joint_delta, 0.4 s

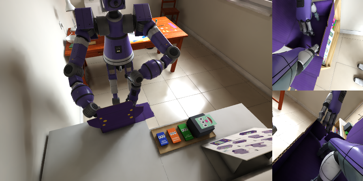R joints 65 27 -64 55 96 -67 -85, 495 -115 816, 1 0 -100, -11 99 0, 76, tips 16 1 124, 21 92 125, 5 92 124, -13 93 122. L joints 76 33 -88 104 58 -77 39, 372 68 873, -41 27 -87, -72 49 49, 28, tips 55 -104 74, 25 -140 101, 4 -154 101, -18 -145 97. Torso joints 504. Base. Camera 979 -36 1644, -66 12 -75, 19 98 -1

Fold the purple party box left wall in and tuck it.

R497487485478478512499499t499501500i500501501m499500501r500500500 L506406514460542407598501t501500501i502495493m500501500r500500500 T499
